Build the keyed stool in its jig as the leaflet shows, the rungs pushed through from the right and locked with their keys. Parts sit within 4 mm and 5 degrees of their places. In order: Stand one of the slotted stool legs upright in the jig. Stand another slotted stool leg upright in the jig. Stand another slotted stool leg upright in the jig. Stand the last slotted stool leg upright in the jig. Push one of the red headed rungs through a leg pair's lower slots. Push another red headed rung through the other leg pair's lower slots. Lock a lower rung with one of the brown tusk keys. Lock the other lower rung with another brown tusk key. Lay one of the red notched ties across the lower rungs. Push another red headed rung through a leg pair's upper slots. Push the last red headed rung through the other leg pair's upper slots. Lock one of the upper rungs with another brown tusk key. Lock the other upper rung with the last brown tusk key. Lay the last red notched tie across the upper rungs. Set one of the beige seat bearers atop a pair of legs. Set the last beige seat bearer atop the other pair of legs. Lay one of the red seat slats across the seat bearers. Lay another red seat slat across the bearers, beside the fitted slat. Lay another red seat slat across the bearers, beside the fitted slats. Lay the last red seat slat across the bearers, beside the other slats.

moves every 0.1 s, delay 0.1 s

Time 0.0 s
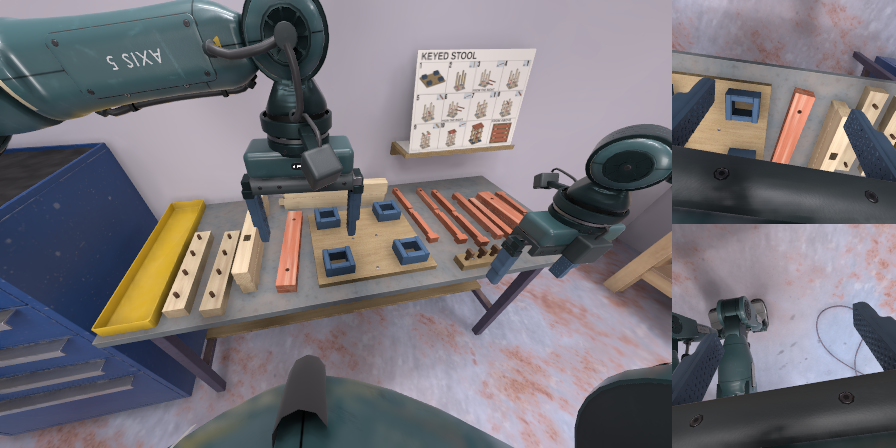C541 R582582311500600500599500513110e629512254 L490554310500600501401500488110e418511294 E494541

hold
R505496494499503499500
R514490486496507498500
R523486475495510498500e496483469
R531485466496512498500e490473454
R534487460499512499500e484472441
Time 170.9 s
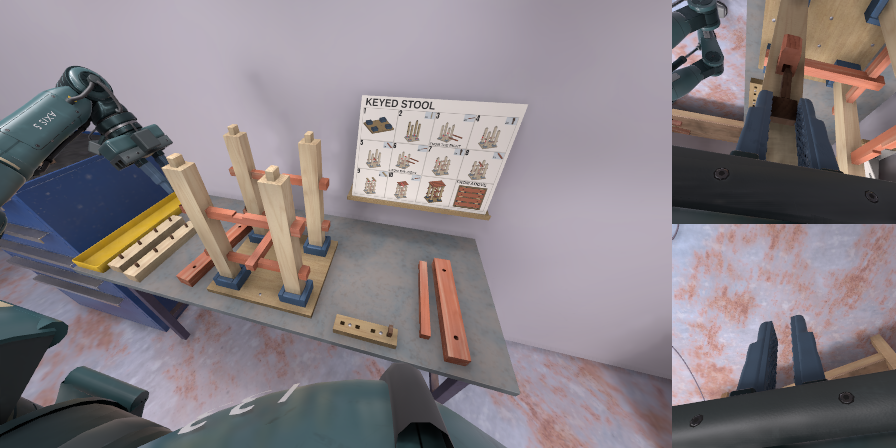C541 R616573245501600500546500589014e618533171 L408569362545589489525499597021e386541295 E515541

L500517499
L500520500
L500518500
L500515500
L500508500
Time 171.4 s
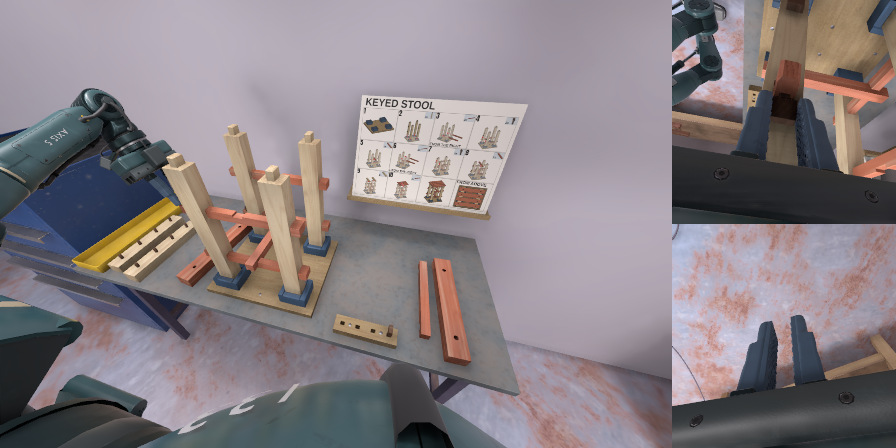C541 R616573245501600500546500589014e618533171 L408577362545588489525499597021e385543294 E515541

hold
hold
L500502500
L500501500499500500516
hold
L500500501
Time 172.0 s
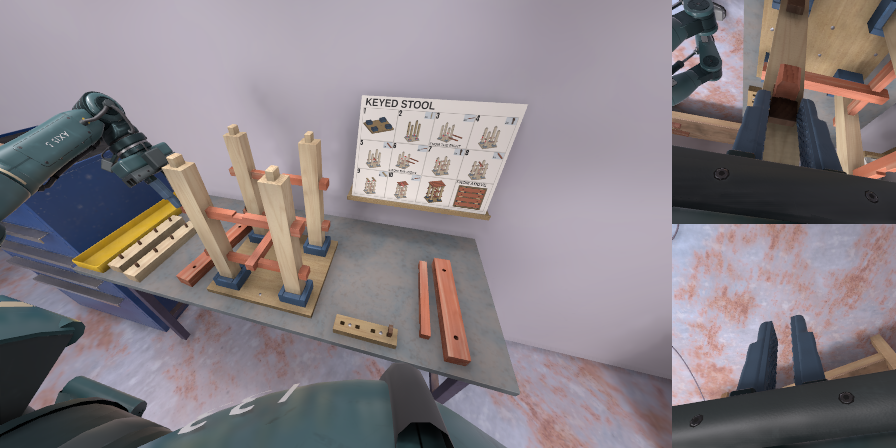C541 R616573244501600499546500589014e618533171 L408578362546588489525499597033e385543294 E515541

hold
L500499500
hold
hold
L490489502
L480478504
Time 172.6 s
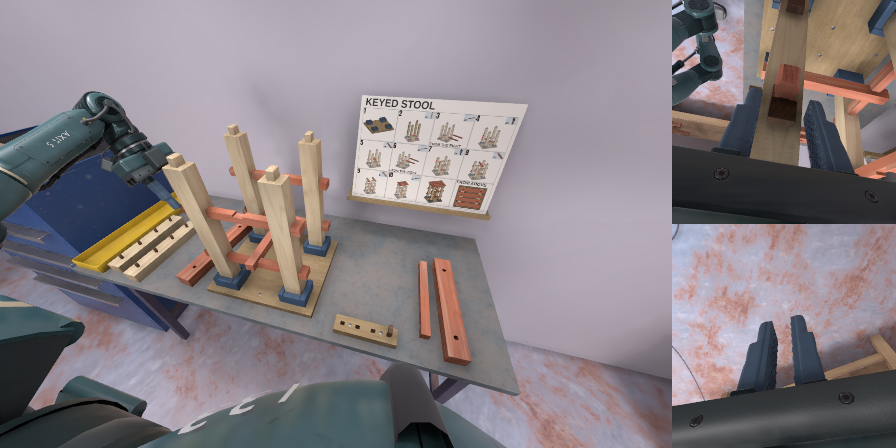C541 R616573245501600500546500589014e618533171 L406576362546588489525499597037e385543294 E515541

L472473501501501502500
L469478494502502505507
L474497480504503509500
L483516467506503511500
L492528458507504513500
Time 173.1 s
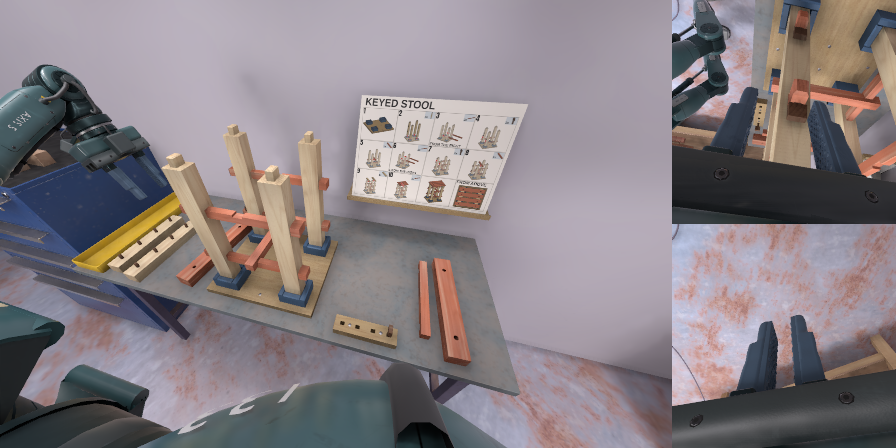C541 R616573244501600499546500589014e618533171 L393571355535593493529497596044e380540287 E515541

R500500500 L498531455507505514500
L505532453507506514500
L510531454507505512500
L516529455506505510500
L523527457505504509500e495491462
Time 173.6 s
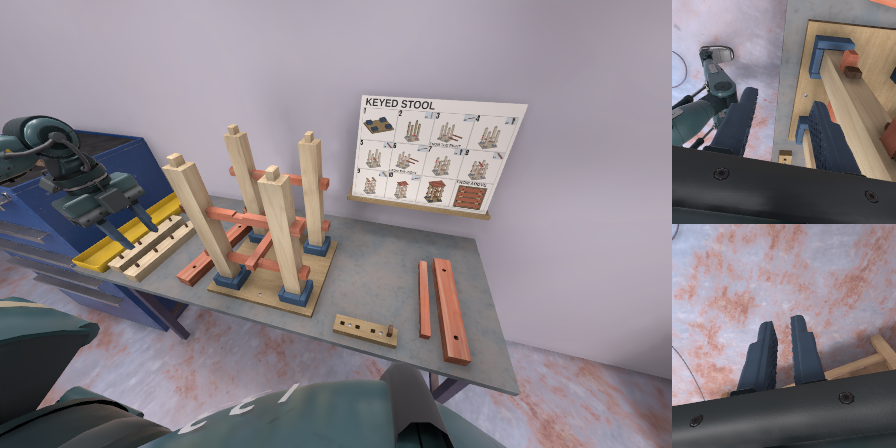C541 R616573245501600500546500589014e618533171 L397587332512599503538493592044e371535258 E515541

L531525461504503507500e497494471
L538523465503502504500e499496483
L544520470501502502500e500499498
L549518475500501499500
L553516480499500497500
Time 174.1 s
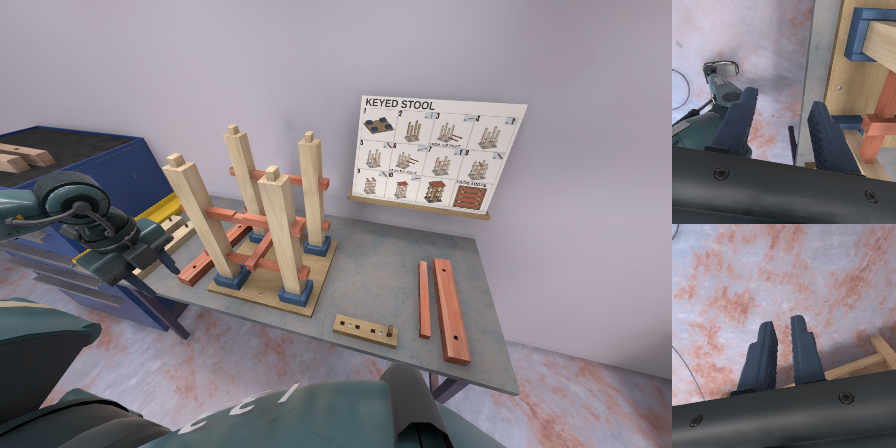C541 R616573245501600500546500589014e618533171 L417599315504600507542492590044e370534252 E515541

L554515484497499495500
L556514488496499494500
L557514491496498493500
L557513494496498493500
L558512495496498492500
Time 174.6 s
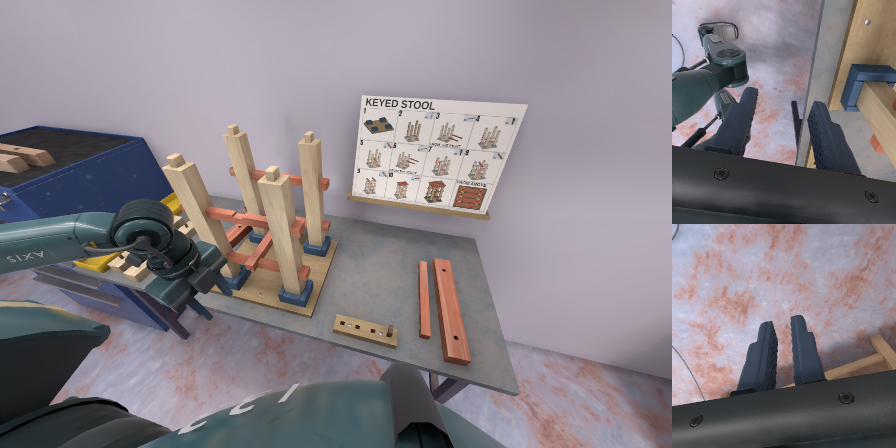C541 R616573245501600499546500589014e618533171 L446607310514599502539493592044e374541273 E515541

L558512498496497492500
L557512499496497492500
L558513500496497491500e529522542
L558513502496497491500
L557513503496497492500
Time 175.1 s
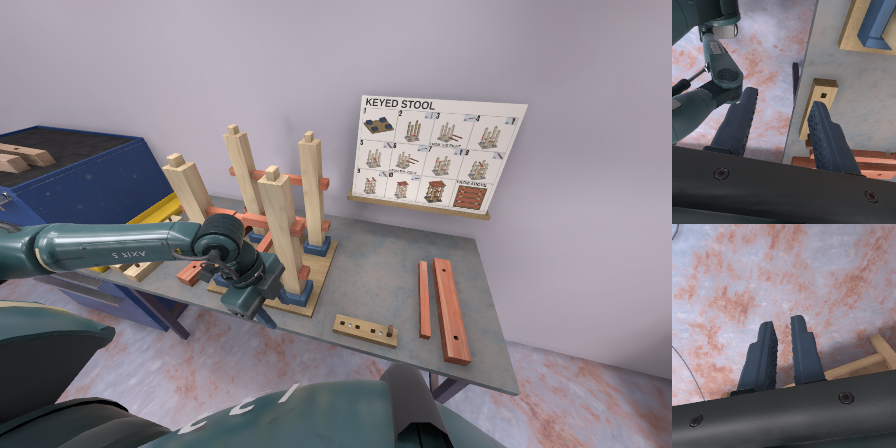C541 R616573245501600499546500589014e618533171 L476613310528596496533494594044e388553296 E515541

L558513504496498491500
L557514504496498491500
L557514505496497492500e540522523
L557515506496497492500e542521520
L556515507497497492500e542520516
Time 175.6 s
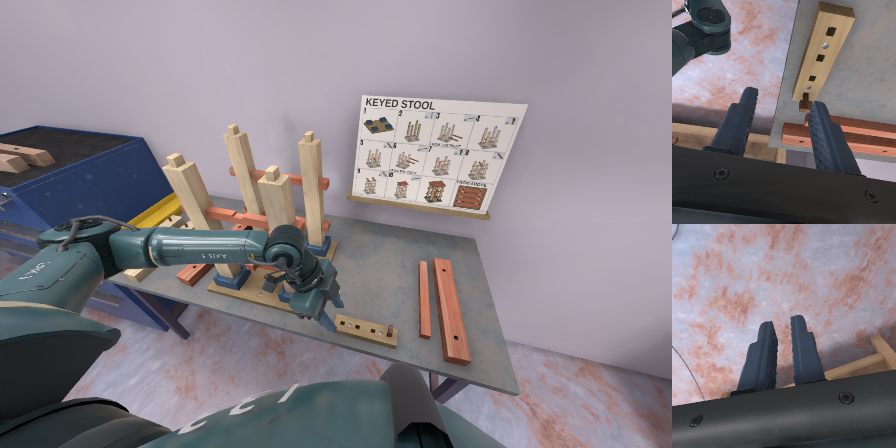C541 R616573245501600500546500589014e618533171 L507620313542590490528497596044e409566310 E515541

L555516507497498492500
L555518508497498493500
L547517508497498494500
L537516507498498495500
L520510505
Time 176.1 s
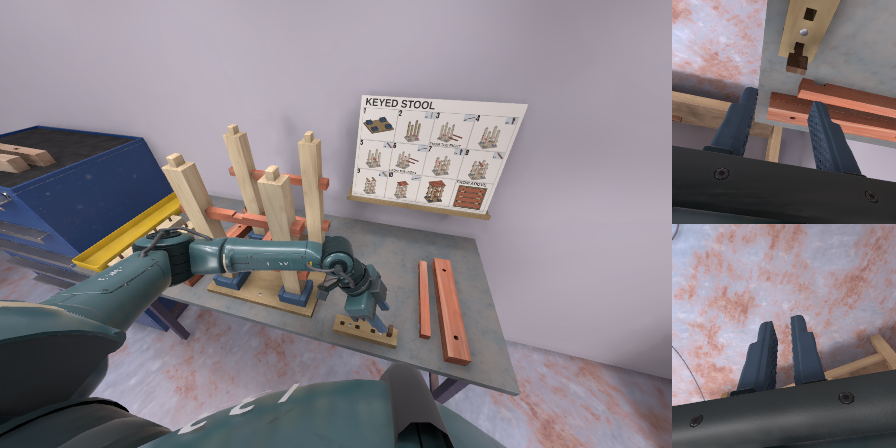C541 R616573245501600499546500589014e618533171 L532629316552584486525500597044e429576314 E515541

L507505503
hold
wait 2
L500500500
L500503500
L501514500
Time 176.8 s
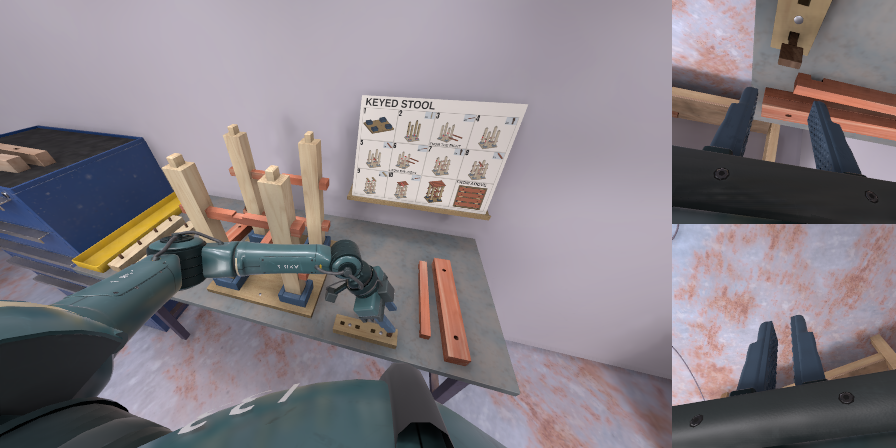C541 R616573245501600500546500589014e618533171 L534630317553584487525499597044e431577314 E515541

L502525500500499500500
L501530500
L500527500
L500521500e502506497
L500514500e502503498
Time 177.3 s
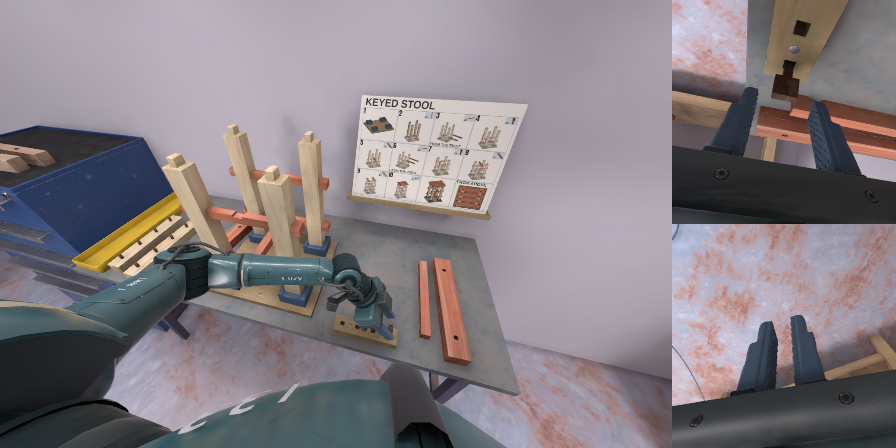C541 R616573245501600500546500589014e618533171 L535642317553584487524499597044e433583311 E515541

L500507501e500501499
hold
hold
L500500500500500500460
L500500500500500500460
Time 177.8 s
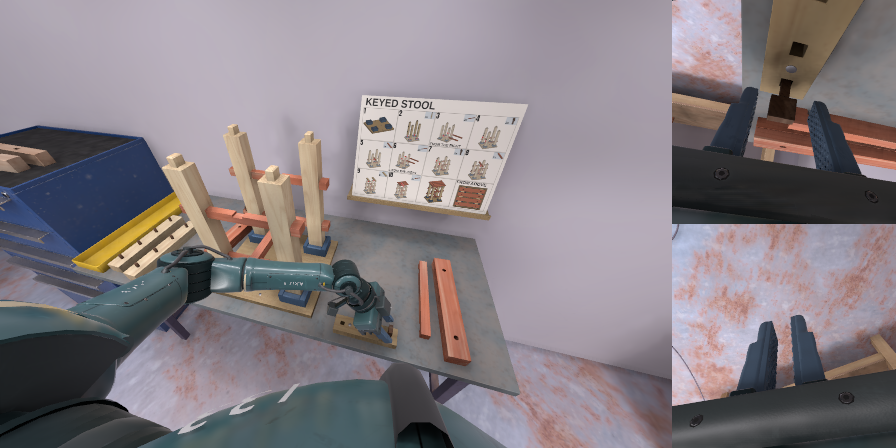C541 R616573245501600500546500589014e618533171 L535645317553584488524499597044e433583311 E515541

L500500500500500500460
L500500499500500500467
hold
L500500500
hold
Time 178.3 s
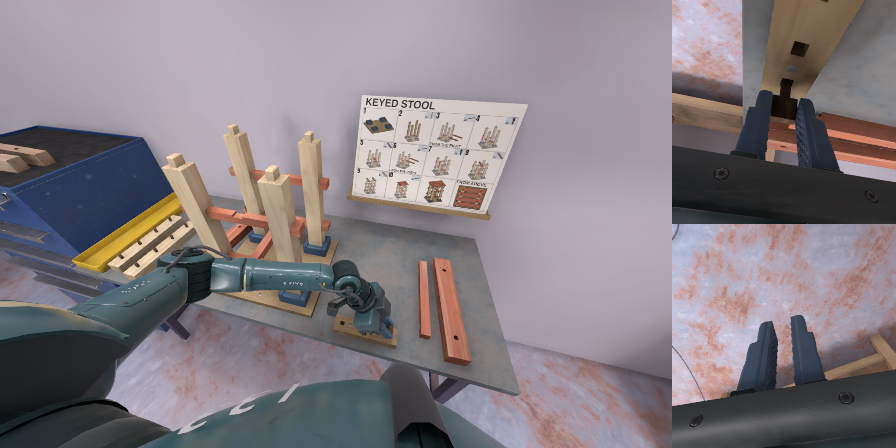C541 R616573245501600500546500589014e618533171 L535645317553584488524499597021e433583311 E515541

hold
hold
L500488500
L500476500
L499465500
L497462500
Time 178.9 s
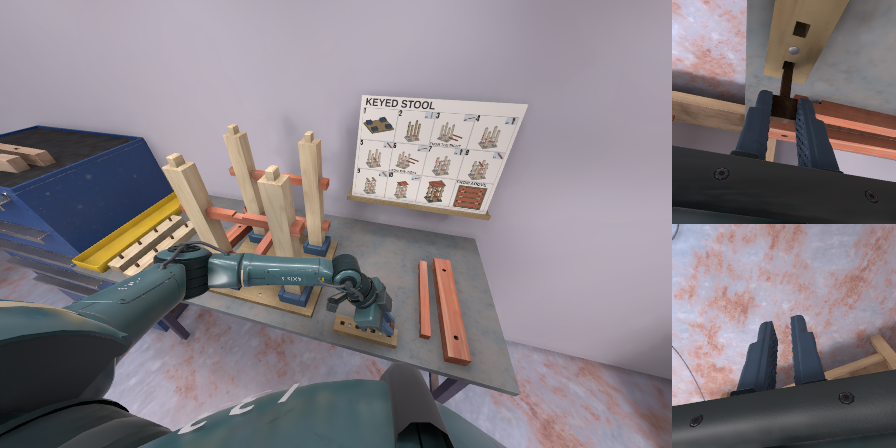C541 R616573245501600500546500589014e618533171 L534637317553584488524499597021e431580313 E515541

L493455500501500500500
L487449500501500501500e486474510
L482447500502500502500e483472509
L477448500502500503500e481471507
L474451500503501503500e479472504
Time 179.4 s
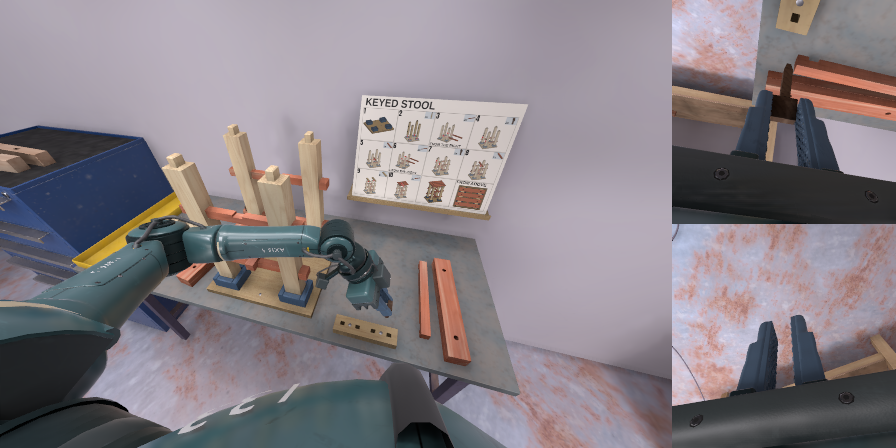C541 R616573245501600500546500589014e618533171 L527611317551585491523497597021e424568317 E515541

L471452501503501503500e478471502
L469453501503501503500
L467454501504500504500
L466455502504500504500
L465455504504501505500
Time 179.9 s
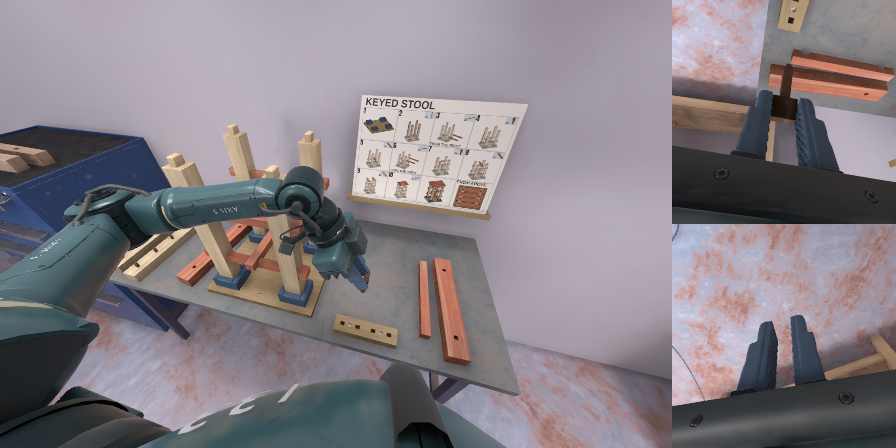C541 R616573245501600499546500589014e618533171 L510586317546589497524491597021e411553316 E515541

L464456505505501505500
L464457506505501505500
L463457506505501505500
L462457508505501505500
L461457510505500505500
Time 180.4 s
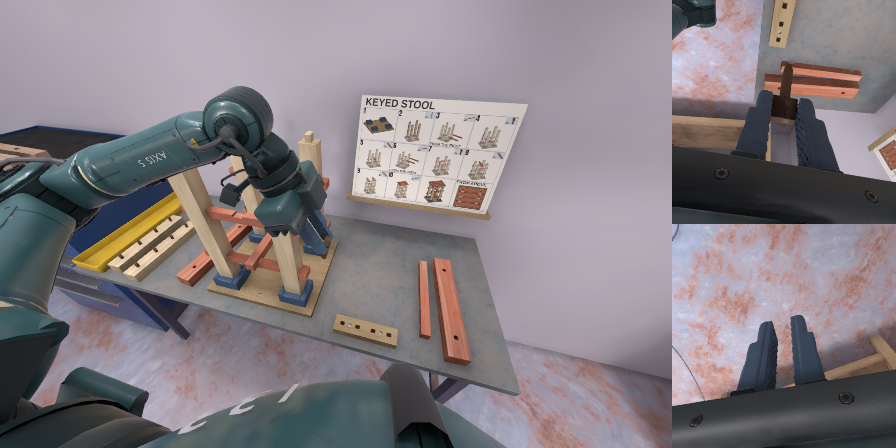C541 R616573245501600500546500589014e618533171 L491564319539592504527484595021e400541310 E515541

L461458511505500505500
L462460513505501505500
L461460517505501505500
L461461521504500504500
L463464526503500503500
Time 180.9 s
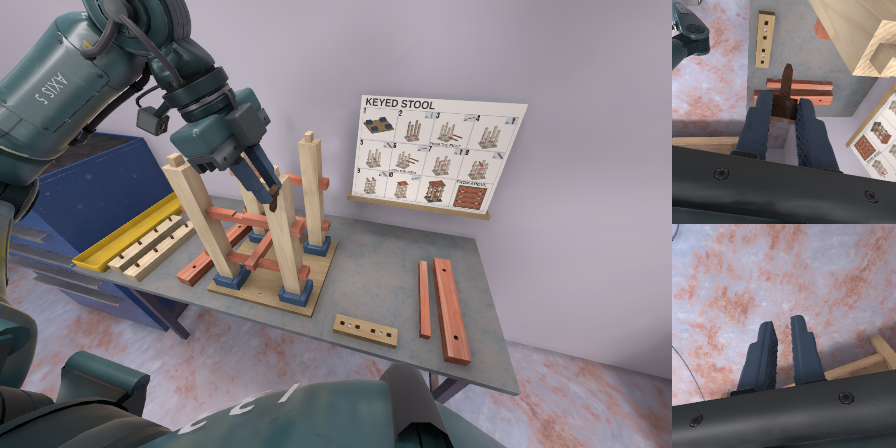C541 R616573245501600500546500589014e618533171 L471543326531594512529479593021e393533303 E515541

L467471533501500501500e495487493
L472478540499500500500e498487496
L482489539497500498500e502494501
L491498532497500497500e506501506
L498503519498500498500e504502504
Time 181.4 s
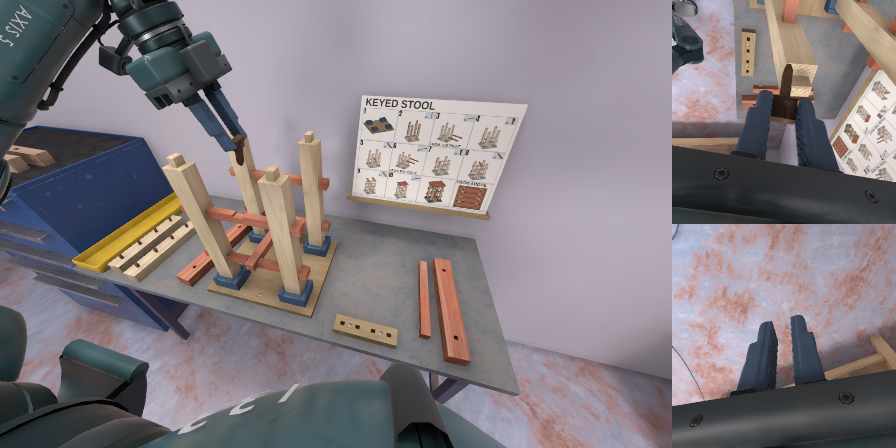C541 R616573245501600500546500589014e618533171 L459533343533594509529481594021e393529303 E515541

hold
hold
L500500500
hold
B501503500
B503507500
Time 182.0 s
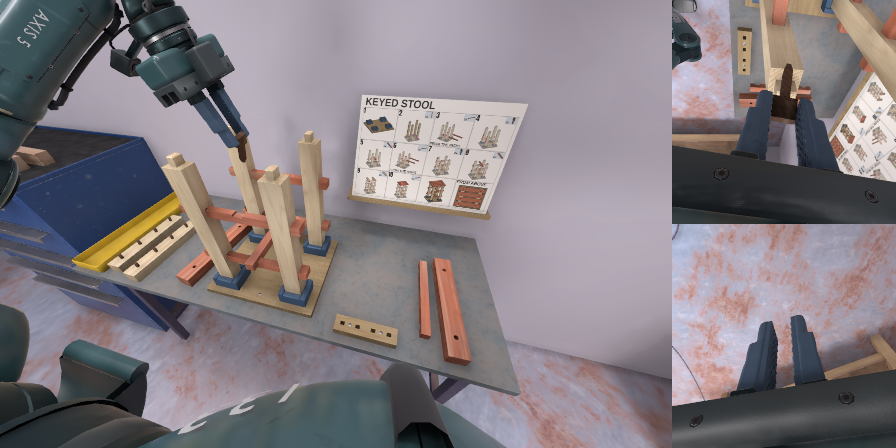C541 R616573245501600500546500589014e618533171 L459534344533594509529481594021e394529303 E515541

B505512500
L499500501 B507517500
B509522500
B511526500
B512529500
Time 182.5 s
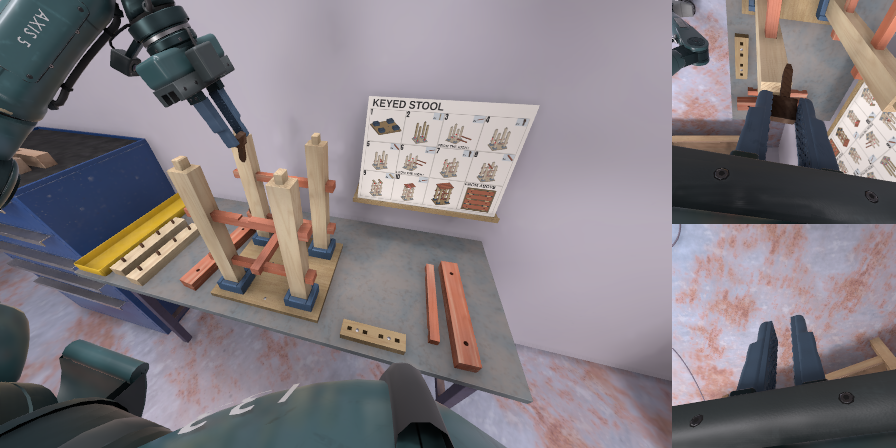C541 R616573245501600500546500589014e617533172 L459533345533594509529481594021e393529304 E515541

B514533500
B514535500
B515537500
B516538500
B516538500
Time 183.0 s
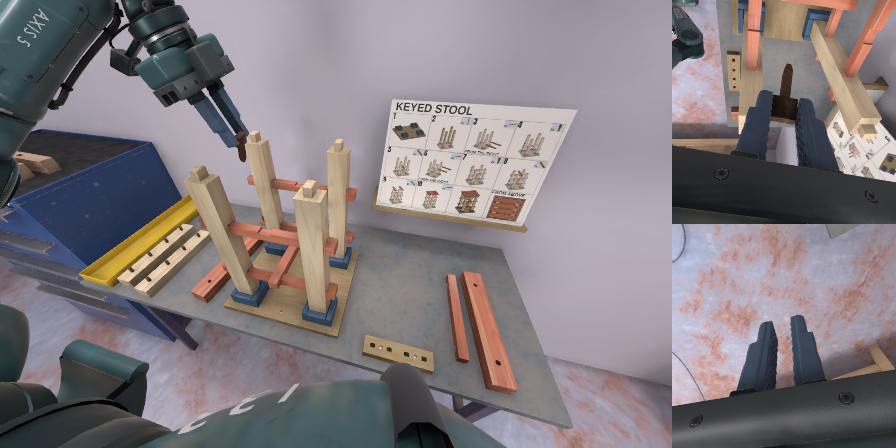C541 R616573245501600500546500589014e616533173 L459533345533594509529481594021e392529305 E515541

B516538500
B515538500
B515537500
B514535500
B513531500
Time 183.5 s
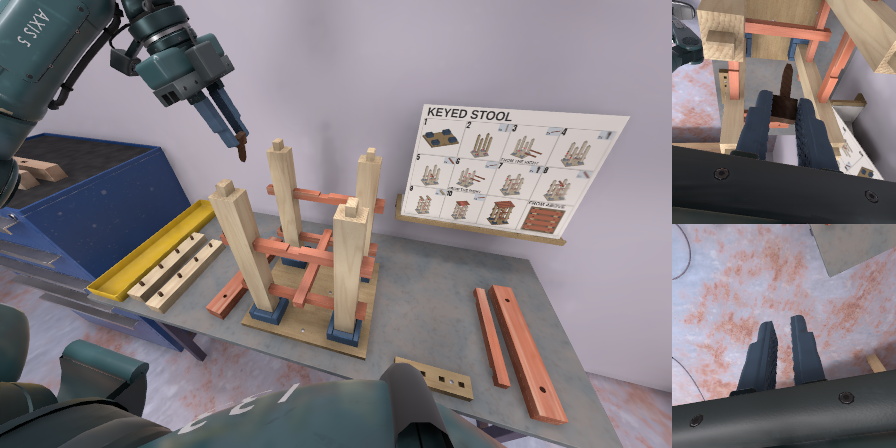C541 R616572245501600499546500589014e617533172 L459534345533594509529481594021e393529304 E515541

B512528500
B511525500
B509521500
B507516500
B504511500
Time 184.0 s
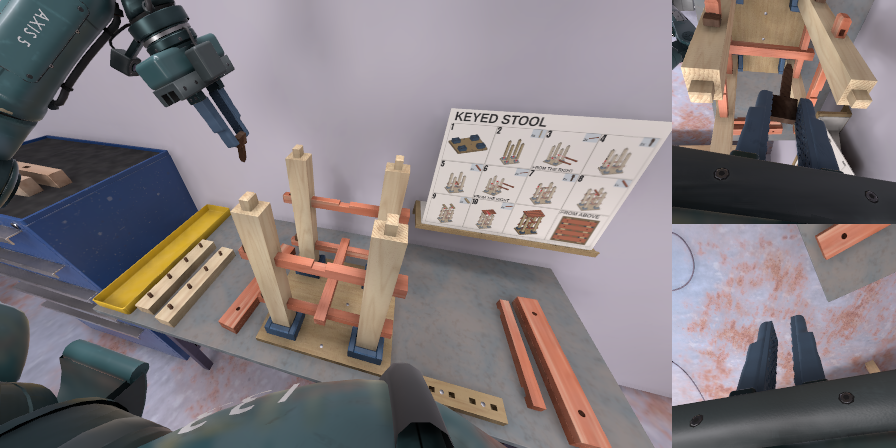C541 R616572245501600499546500589014e618533171 L459534345533594509529481594021e394529304 E515541

B502506500
hold
hold
hold
L502508509
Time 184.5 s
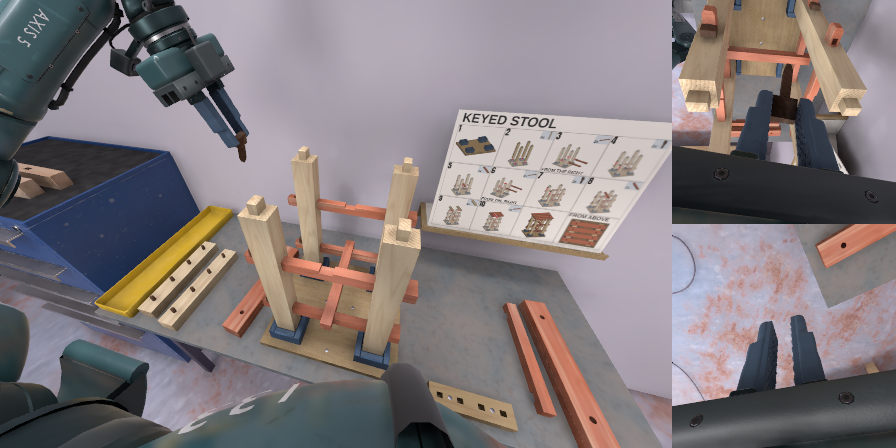C541 R616573245501600499546500589014e618533171 L459533345533594509529481594021e394529303 E515541

L504518520499499500500
L507529529498499499500
L509534532498499498500
L511537532496499495500
L514537531493499492500
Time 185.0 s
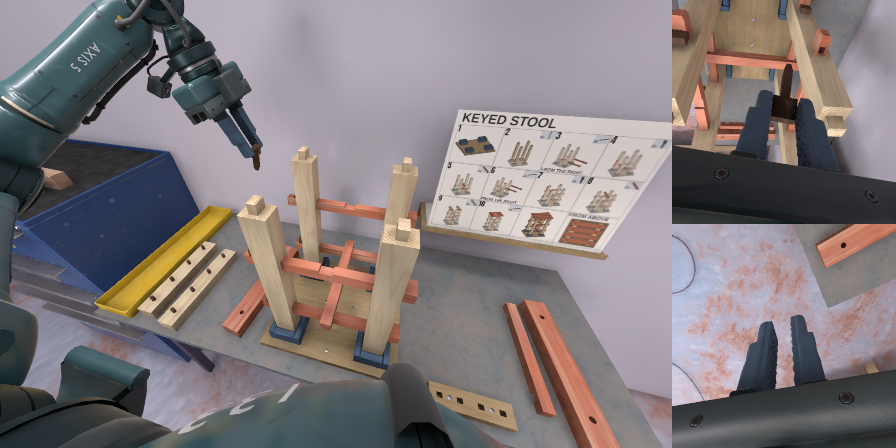C541 R616573245501600500546500589014e618533171 L461545357535593506527483595021e398534308 E515541

L517537529489499490500
L520535527487499488500
L519529521488500489500
L515520514492500492500
L509510507496500496500
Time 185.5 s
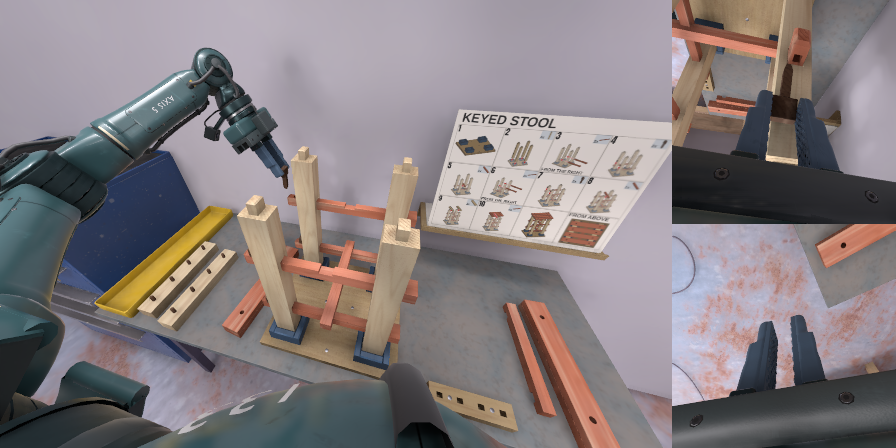C541 R616573245501600499546500589014e618533171 L470563370552585489525498597021e408541315 E515541

hold
hold
hold
hold
L502503499
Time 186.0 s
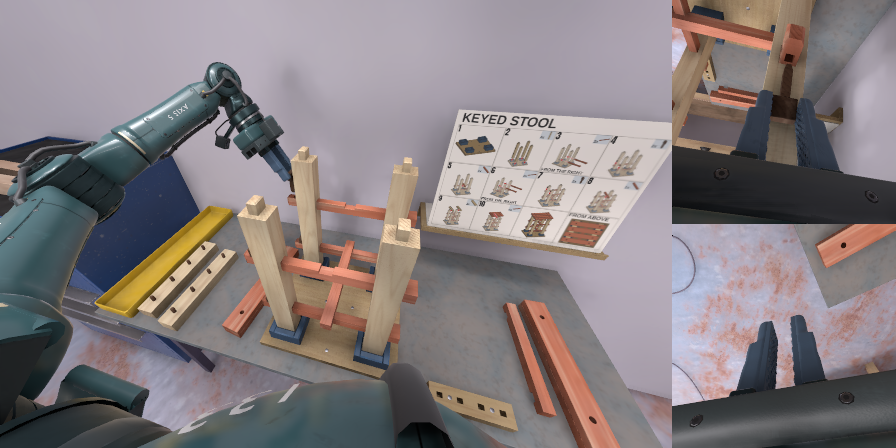C541 R616573245501600500546500589014e618533171 L472564371554583487525499597021e409542315 E515541

L503506499500500499500
L503509499
L501510500
L500511500
L500513500
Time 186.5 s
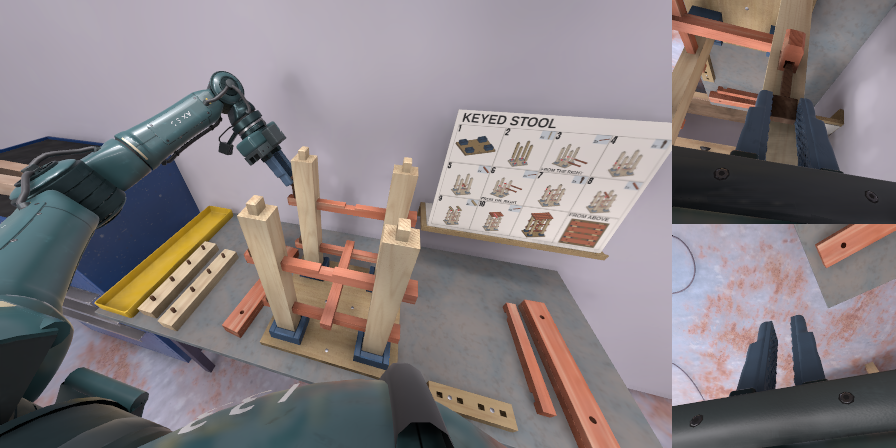C541 R616573245501600500546500589014e618533171 L473569371554583487525499597021e408544315 E515541

L500517500
L499519500
L499517500
L500514500
L500508500
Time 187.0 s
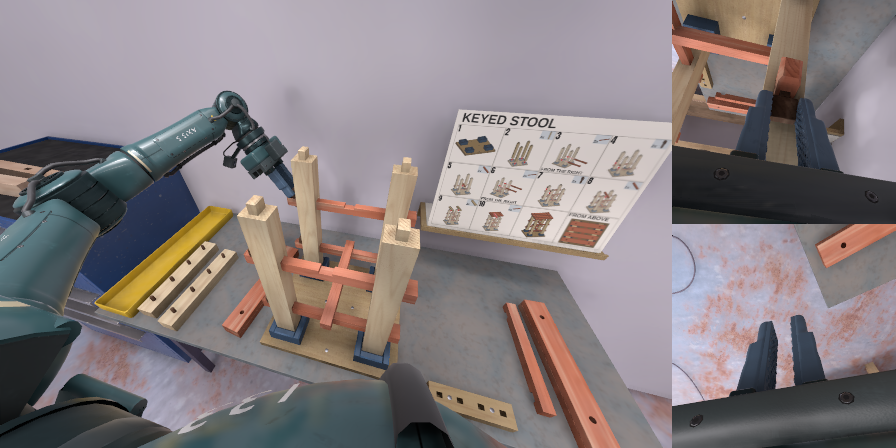C541 R616573245501600500546500589014e618533171 L473577371555583487525499597021e407548314 E515541

hold
hold
L500502500
L500501500499500501516
hold
hold
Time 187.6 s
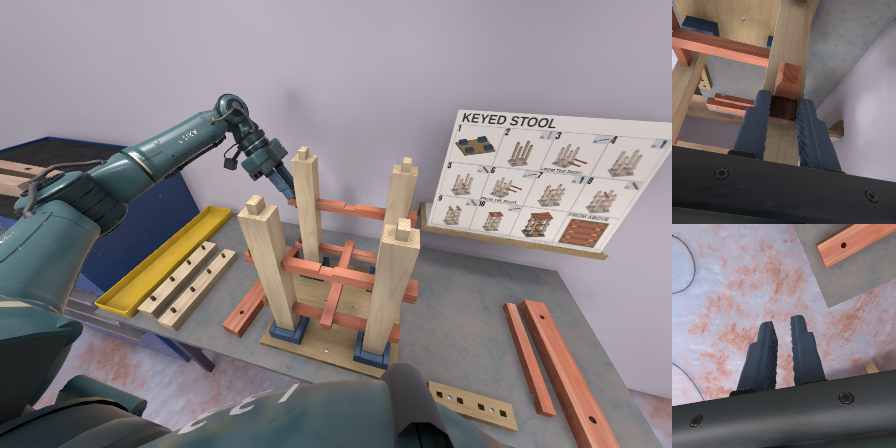C541 R616573245501600499546500589014e618533171 L473577371554583487525499597032e407548314 E515541

hold
hold
hold
R501509510500501500528 L491489502
R503518521499503500500 L481478503
R505527530498509500500 L473475499501500500500
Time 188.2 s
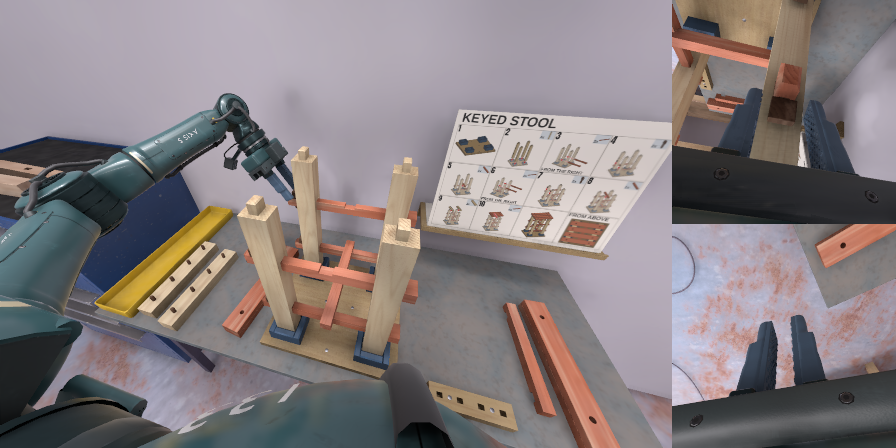C541 R616575247501600499547500588022e621533175 L470574372554583487525499597037e406546314 E515541

R505532536498515500500 L469480489502500500500
R505535539498521499500 L466490475503499501500
R504535539498525499500 L465499463503499501500
R504535538499528499500 L467505457503499501500
R504536538500530498500 L467505455503499501500
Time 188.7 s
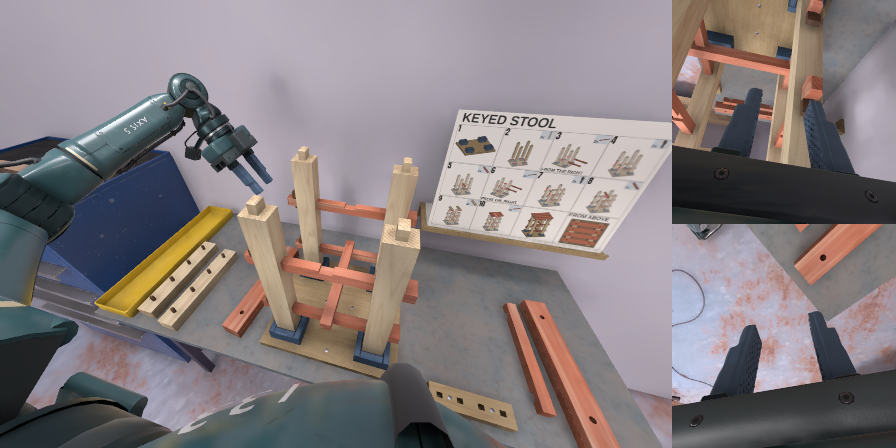C541 R618592266500600495573504568042e632536197 L454568360553584491524495597037e389544299 E515541

R504537539500530498500 L467505454502499502500
R503537539500530498500 L466505454501499504500
R502536540501529499500 L465505454500498509500
R502536539502526499500 L465504454499496512500
R503536539503524499500 L464504454499494515500
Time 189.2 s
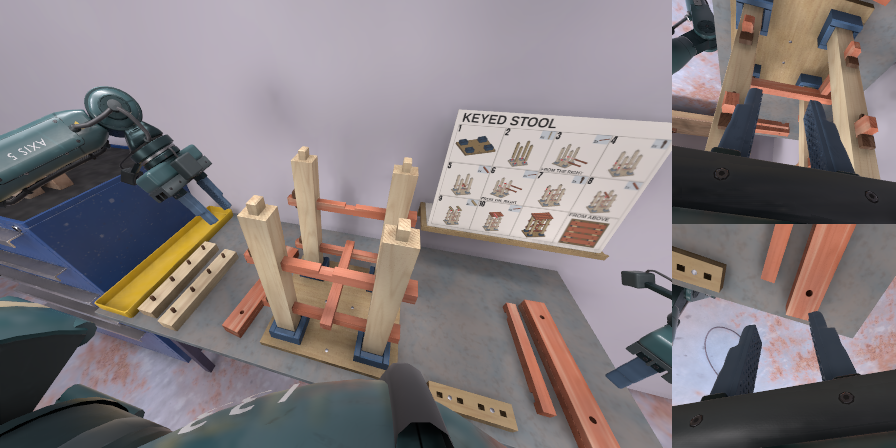C541 R619611286500600495597502523042e636546218 L437571336545589496521494598037e374539273 E515541

R503537539503522499500e498516536 L462504454499493518500
R503536538503520499500e495517536 L462502456499493519500e491491454
R503535536502519499500e493519534 L461501456499492519500
R502532527502516499500e493518526 L462500455500492518500
R502526519502513499500 L465499455500493517500
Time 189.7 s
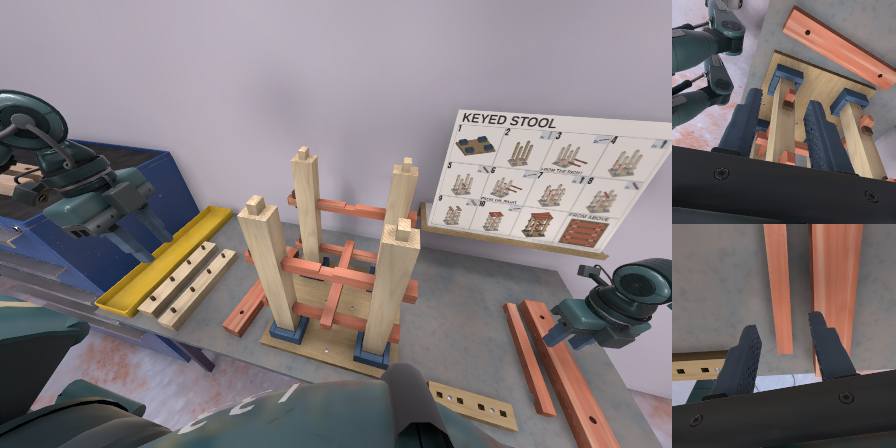C541 R620630305499600498599500486042e633556236 L418573312516599499508500600037e370534248 E515541

R502514509501508500500 L473499460501495513500
L481499469500496508500
L491500483500498504500
R500500500 L497500494
hold
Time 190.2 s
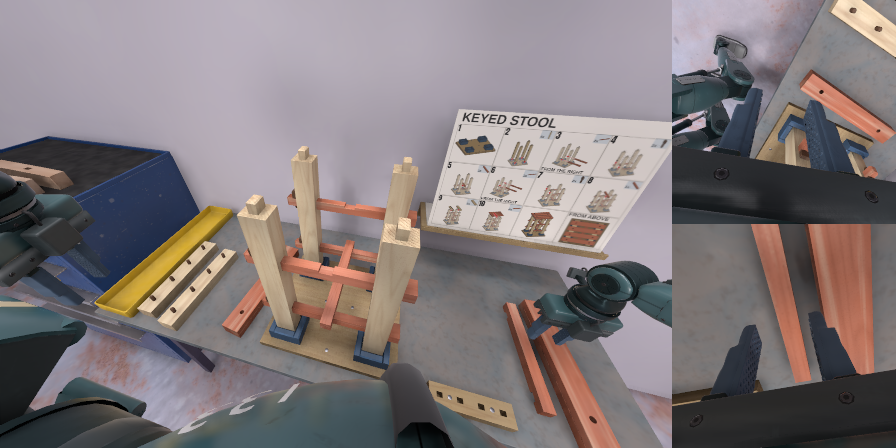C541 R620635308499600499597500477042e632558238 L408572297500600501500499600037e372531232 E515541

hold
R500511500
R500523501500500499500
R500531501
R500532501
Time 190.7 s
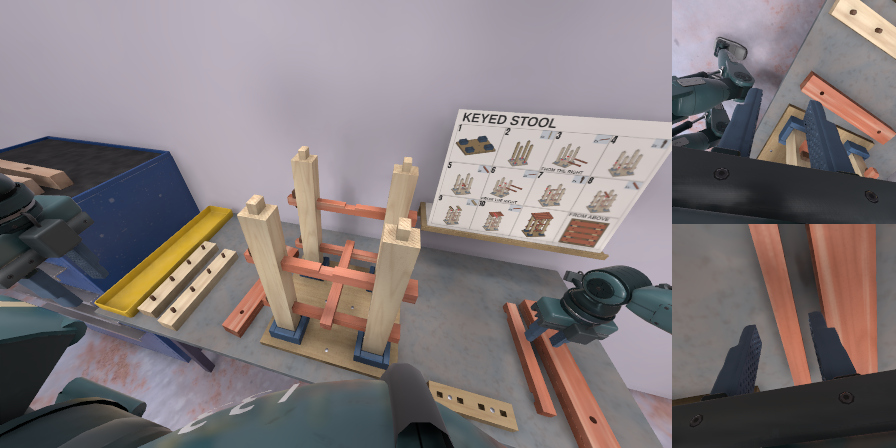C541 R620641309500600499597500477042e631561240 L408572297500600500500500600037e372530232 E515541

R500531500
R499528500
R500521500
R500515500
R500507500
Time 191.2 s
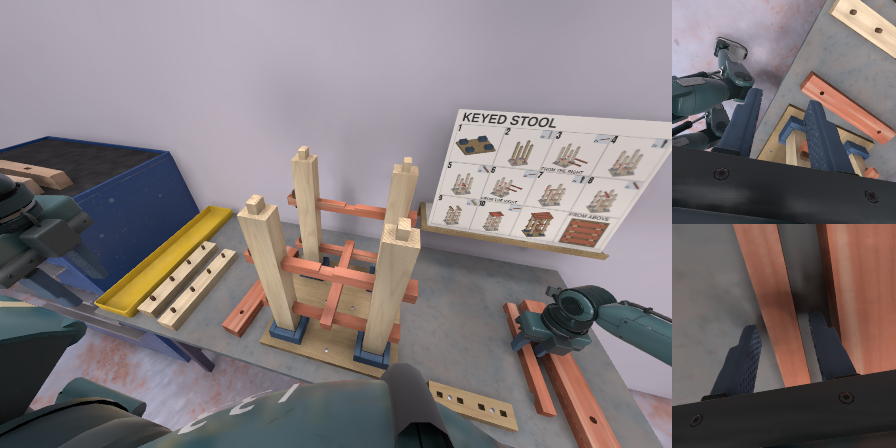C541 R620655308500600499597500476042e628566242 L408572297500600500500500600037e372530232 E515541

hold
hold
R500500500500500499460
R500500500500500500460
R500500500500500500463
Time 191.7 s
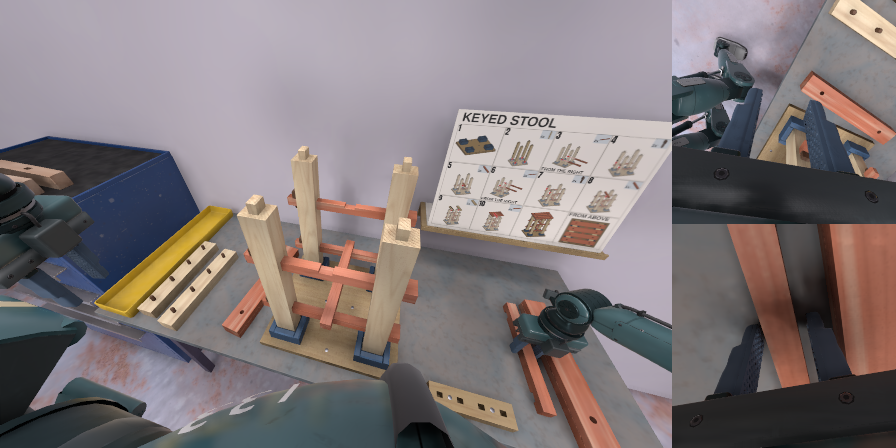C541 R620656308501600499597499477028e628567243 L408572297500600500500500600037e372530232 E515541

hold
hold
hold
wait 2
R500488500
R500475500
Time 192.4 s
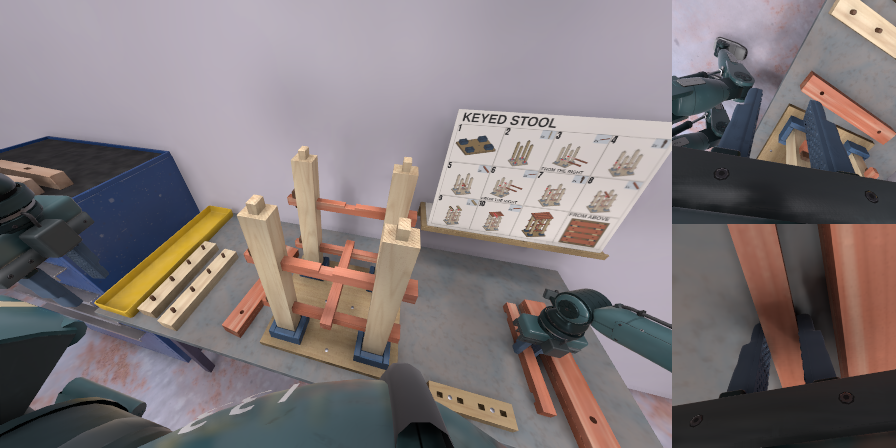C541 R620655308501600499597499477024e628566242 L408572297500600500500500600037e372530232 E515541

R499463501e508481493
R496457501
R491450501500499501500
R485447500501499502500
R480446501501499503500
